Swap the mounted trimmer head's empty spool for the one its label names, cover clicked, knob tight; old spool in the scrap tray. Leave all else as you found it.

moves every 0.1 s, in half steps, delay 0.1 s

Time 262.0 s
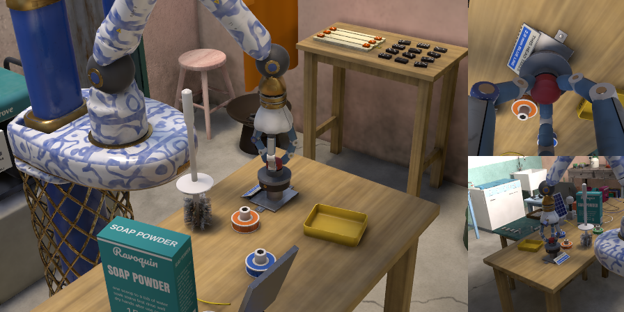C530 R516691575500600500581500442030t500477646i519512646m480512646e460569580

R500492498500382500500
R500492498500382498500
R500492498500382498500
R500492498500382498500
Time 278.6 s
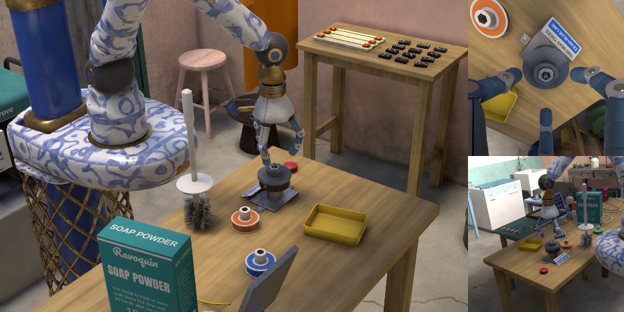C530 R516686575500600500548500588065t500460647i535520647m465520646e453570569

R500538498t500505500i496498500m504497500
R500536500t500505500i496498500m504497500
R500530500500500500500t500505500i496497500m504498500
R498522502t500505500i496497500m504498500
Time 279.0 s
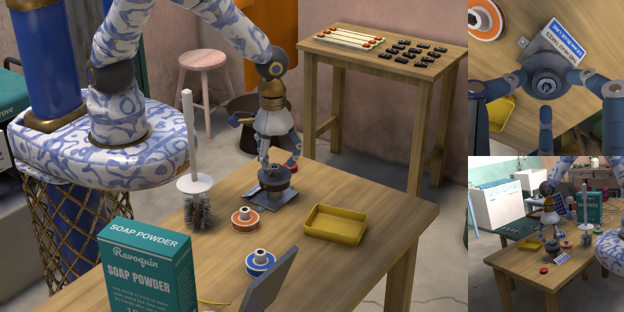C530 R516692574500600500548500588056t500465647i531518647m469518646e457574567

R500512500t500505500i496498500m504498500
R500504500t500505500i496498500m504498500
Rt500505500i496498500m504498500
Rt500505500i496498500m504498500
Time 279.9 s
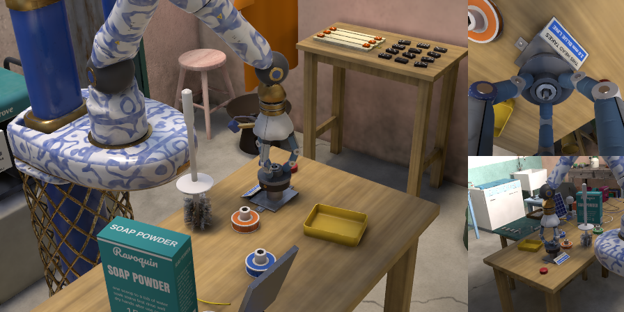C530 R516696574500600500548500588035t500475647i522513647m477513647e459575566

Rt500526487i471483481m530483481
Rm529483482
R500498500t500524488i472484482m528483483
R500490500
R500482500
R500474500t500525487i470483480m530482480
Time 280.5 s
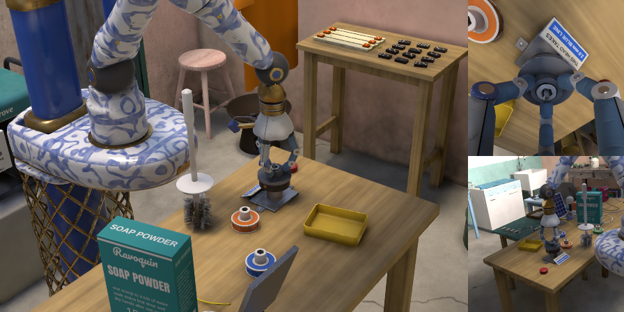C530 R516696574500600500548500588032t500477646i521512646m479513646e458575566

R498464500t500528485i467481477m533481477
R502452500
R510438501
R535442508t500529484i466480475m535479475
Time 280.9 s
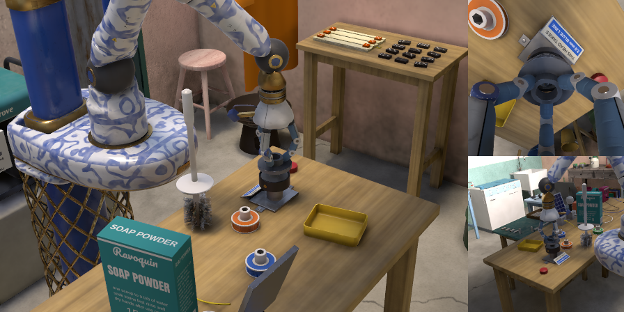C530 R516688574500600500548500588032t500477646i521512646m479513646e454572568

R565458516t500531482i463478471m537478471
R591482523t500531481
R602504526
R596532526
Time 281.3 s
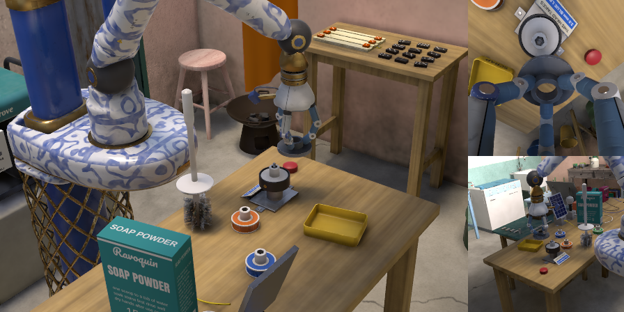C530 R531679578500600500548500588031t500478646i520512646m479513646e459573569

R585556523
R569578518e576572492
R553594513
R533600510502500498500
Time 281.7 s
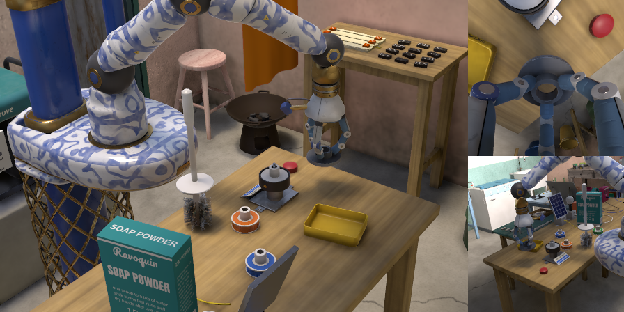C530 R547692583499600500548501588031t500478645i520513646m479513646e476587568

R518596507
R508574502
R502548500
R498528500
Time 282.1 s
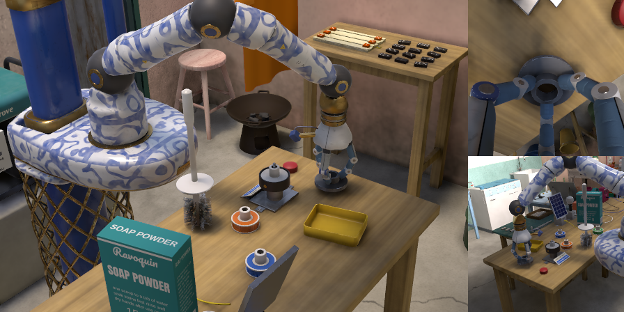C530 R551710584499600501548500588031t500478645i520513646m479513646e486599567

R498520500
hold
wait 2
Rt500524488i469483480m530482480
R500504500t500508497i488494496m511493496
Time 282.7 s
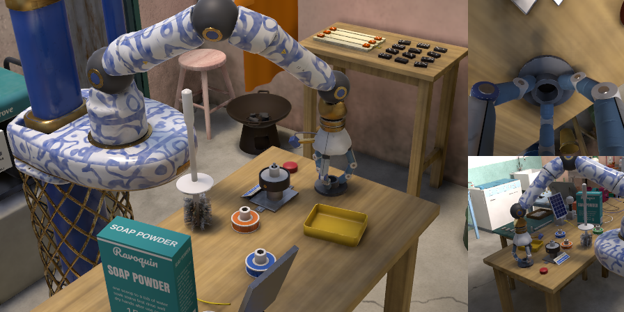C530 R551712584500600500547500588031t500478645i521513646m479513645e487601567

Rt500499500i500500501m500500501
R498502500t500499500i501500500m500501500
Rt500499500i501500500m499501500
Rt500498499i502501499m499501499
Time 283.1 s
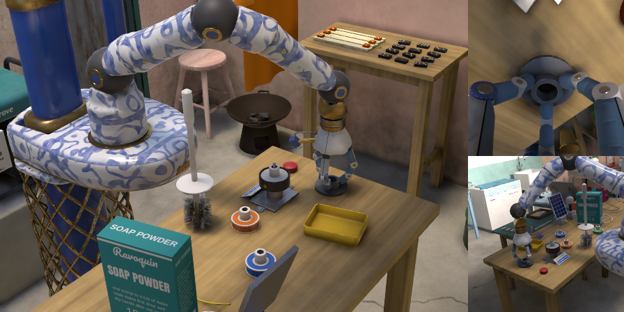C530 R551712584500600500547500588035t500476646i522514647m477514646e487601567

Rt500494500i505502500m496502500
Rt500491500i507503500m493503500
Rt500493501i505502500m495502500
R500496500i503501500m497501500
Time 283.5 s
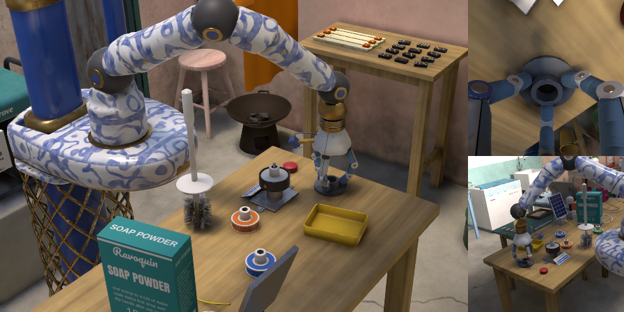C530 R551713584500600500547500588045t500470646i527516646m474517646e487601567

R500476500t500497501i503502501m497501501
R500452498i502501500
R496426498t500498500i502501500
R492410498m499500500
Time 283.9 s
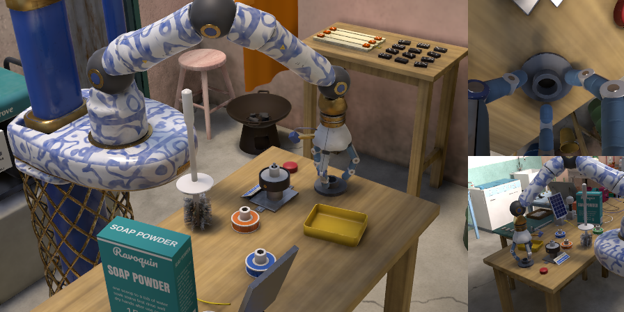C530 R551708584500600500548500588054t500465647i530518647m470518647e485598567

R484402495
R473404492
R455416487
R437432484
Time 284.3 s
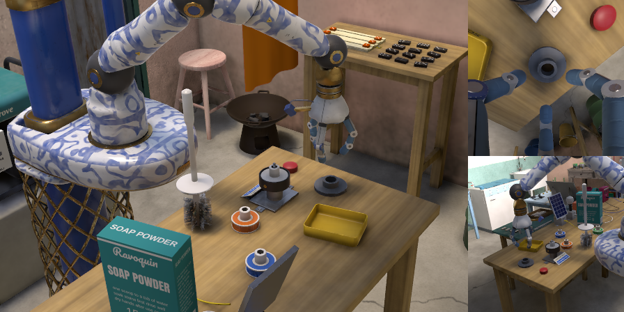C530 R548688583501600501548499588056t500464646i531518646m469518647e476587568

R421458481
R411486477498500502500
R406512475
R411524477e446472495
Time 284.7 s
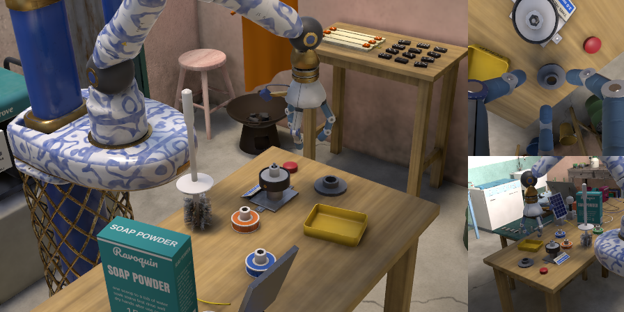C530 R533679579501600500548500588056t500464646i531518646m469518647e462575569

R427526480
R447522485
R474514494
hold
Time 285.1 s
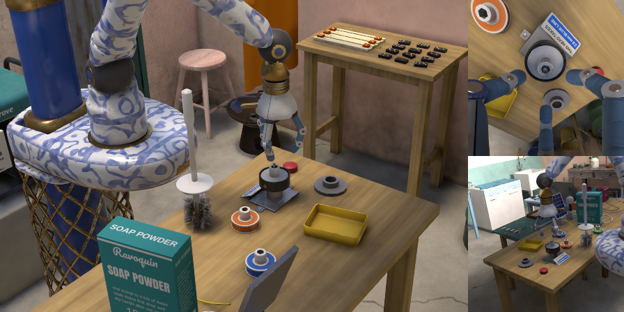C530 R517684575500600500548500588056t500464646i531518646m469518647e452570569

hold
hold
R500510502t500505500i496498500m505497500
R500522502
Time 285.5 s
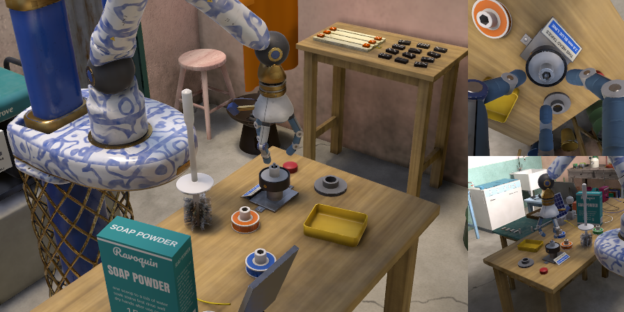C530 R516684574500600500548500588056t500464646i531518646m469518647e452570569

R500534500t500505500i496498500m505497500
R500538500t500505500i496498500m505497500
R500536500t500504500i496498500m505497500
R500530500t500505500i496498500m505497500
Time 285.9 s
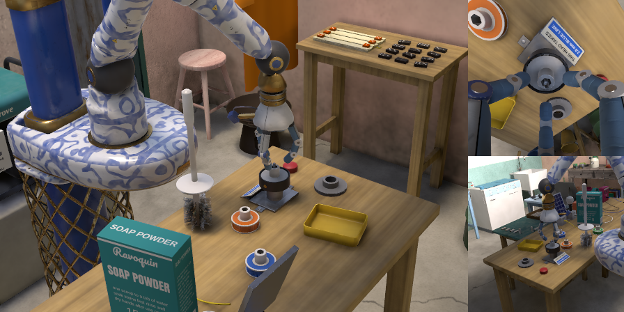C530 R516690574500600500548500588046t500470646i527516646m474515647e456573567

R498520500t500504500i496498500m505497500
R500512500t500504500i496497500m505497500
Rt500504500i496497500m505497500
Rt500504500i496497500m505497500
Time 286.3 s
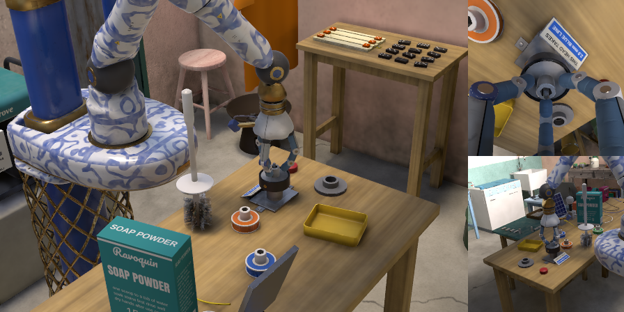C530 R516695574500600500548500588032t500476646i522513646m480511647e459575566

Rt500504500i496498500m505497500
Rt500504500i496498500m505497499
Rt500504500i496498500m501499499
Rt500499500i496498500
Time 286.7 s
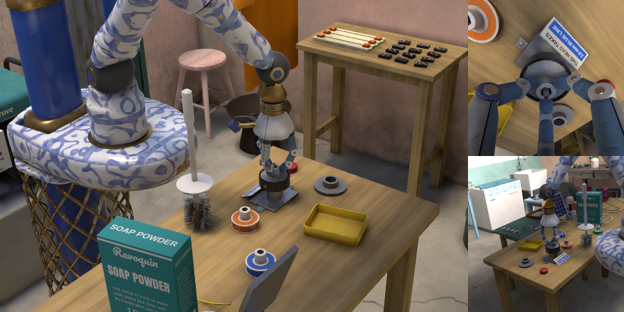C530 R516696574500600500548500588022t500481647i518510647m485509647e459575566

Rt500503498i496498498m506497497
Rt500509496i490494494m514492493
Rt500513495i487492492m517490491
Rt500512495
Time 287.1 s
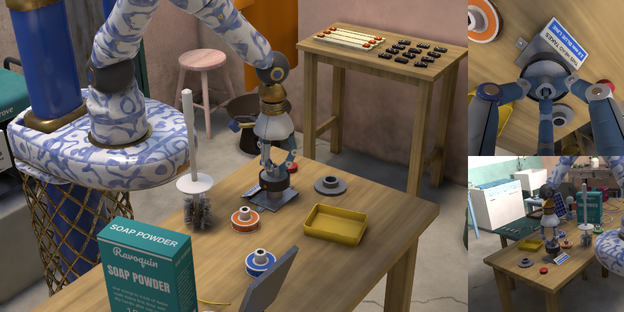C530 R516696574500600500548500588021t500481646i516509647m485508647e459575566

R498498500
R498484500
R500468500
R500444500
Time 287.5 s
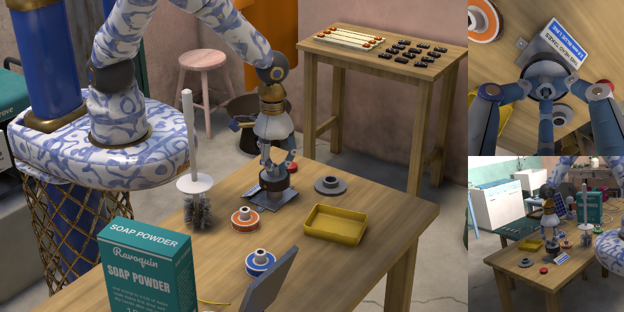C530 R516694574500600500548500588019t500482646i516509646m486508646e458575566

R500426498
R504426494i486492492m516491491
R511438485t500513494i484491491m518489490
R530464466t500515492i482490489m520488488
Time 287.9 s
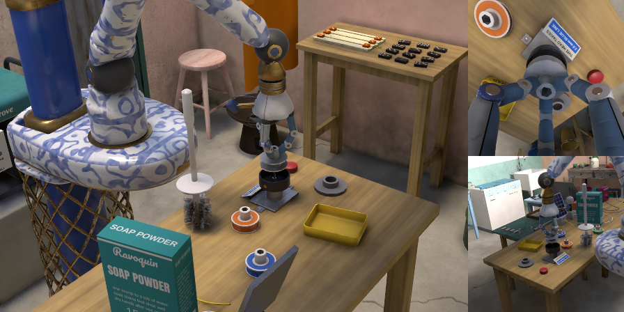C530 R516681574500600500548500588019t500482646i516509646m486508646e451569570

R545490447t500516492i481490489
R558512433
R562526426
R564536426500500498500
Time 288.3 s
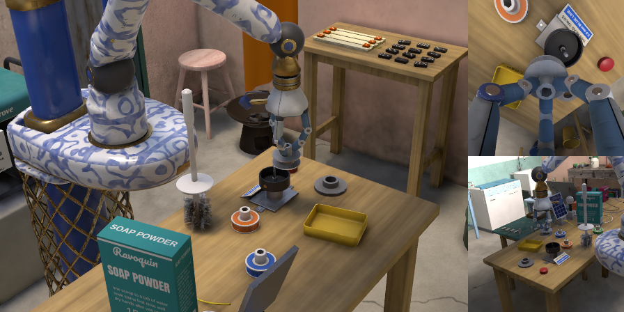C530 R523677566500600500548500588018t500483646i515509646m486508647e454573565

R564540428
R560542430
R556544435
R547538445
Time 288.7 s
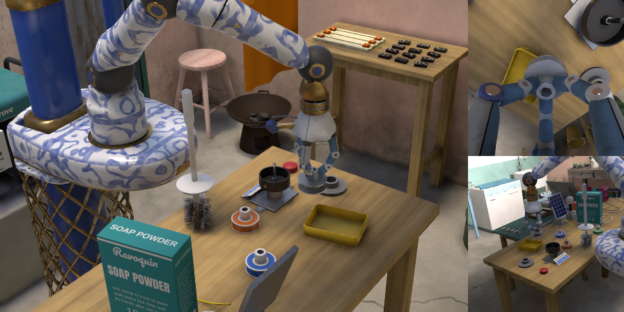C530 R536684551499600501548499588018t500483646i515509646m486508647e465586555

R534530460
R519516479
Rt500513494i485491491m518489490
Rt500511495i488492493m515491492
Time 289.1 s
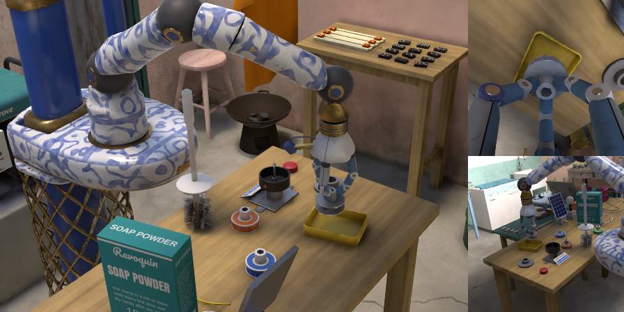C530 R545692541499600501547500588018t500483646i515509646m486508647e471596552

hold
R500502500
R502518504e502512492
R502538508
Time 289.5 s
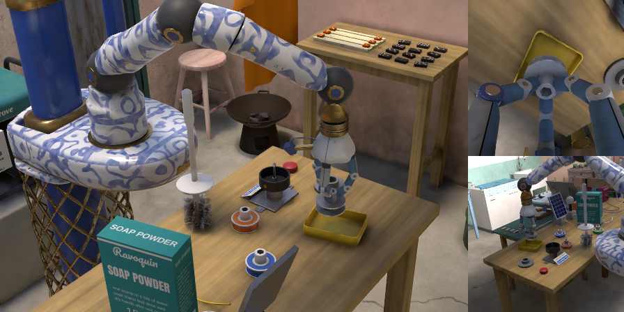C530 R545692541500600500547500588019t500482646i516509646m486508647e471595552

R502552506
R502556504
R500546500
R500532500i487493493
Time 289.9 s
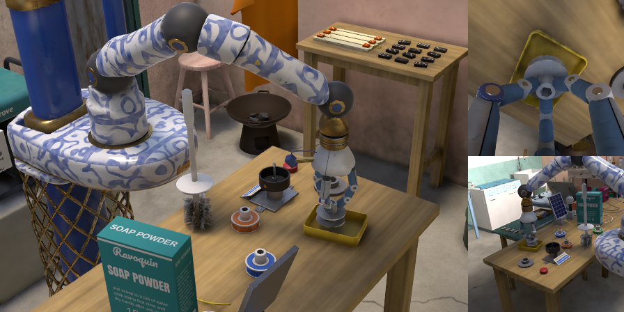C530 R546702542500600500547500588019t500482646i516509646m486508647e474601550

R500522502
R500516502
hold
Rt500512494i485491492m516489490
